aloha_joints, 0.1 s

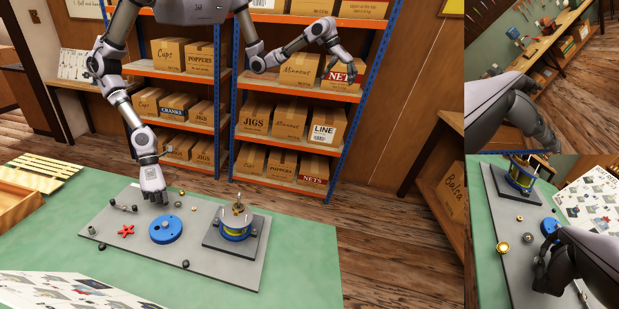R joints -38 17 84 -35 -22 77, 191 -426 21, 0 0 -100, 84 -54 -1, 11, tips 16 27 108, 22 62 110, 5 44 67, -11 41 59, -27 38 54. L joints 16 13 113 12 -92 5, 531 326 354, 0 0 -100, -100 0 0, 96, tips 15 12 123, 26 -105 124, 5 -106 125, -16 -106 122, -40 -102 103. Torso joints 668. Base. Camera 708 -795 612, -45 71 -55, 83 55 4
[0.282, 0.223, 1.973, 0.208, -1.600, 0.087, 1.00, 0.015, 0.012, 0.123, 0.026, -0.105, 0.124, 0.005, -0.106, 0.125, -0.016, -0.106, 0.122, -0.040, -0.102, 0.103, -0.671, 0.304, 1.473, -0.605, -0.386, 1.339, 0.12, 0.016, 0.027, 0.108, 0.022, 0.062, 0.110, 0.005, 0.044, 0.067, -0.011, 0.041, 0.059, -0.027, 0.038, 0.054, 0.668, 0.000, 0.000, 0.000]

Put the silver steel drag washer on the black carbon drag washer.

[0.282, 0.222, 1.973, 0.208, -1.600, 0.087, 1.00, 0.015, 0.012, 0.123, 0.026, -0.105, 0.124, 0.005, -0.106, 0.125, -0.016, -0.106, 0.122, -0.040, -0.102, 0.103, -0.714, 0.326, 1.583, -0.525, -0.450, 1.275, 0.00, 0.016, 0.030, 0.107, 0.022, 0.057, 0.108, 0.005, 0.045, 0.065, -0.011, 0.041, 0.058, -0.027, 0.038, 0.053, 0.668, 0.000, 0.000, 0.000]
